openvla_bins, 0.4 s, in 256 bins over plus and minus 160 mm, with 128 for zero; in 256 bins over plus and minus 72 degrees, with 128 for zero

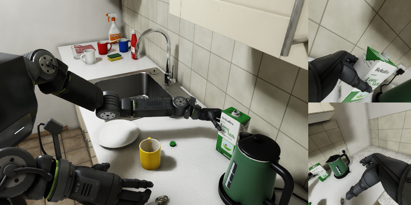R -54 143 469, 39 14 91, 86 29 -41, 81, tips 13 -10 103, 18 89 104, 3 90 105, -11 90 102, -24 88 86. L 285 87 956, 57 62 -55, -82 32 -49, 75, tips 13 3 105, 18 -83 106, 3 -86 105, -10 -86 102, -23 -82 89. Camera 706, -1 -85 -53

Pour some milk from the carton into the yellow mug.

128 128 128 128 128 128 255 128 128 128 128 128 128 128 128 128 128 128 128 128 128 128 133 136 124 128 128 128 246 128 126 128 128 128 128 128 129 128 128 129 128 128 130 128
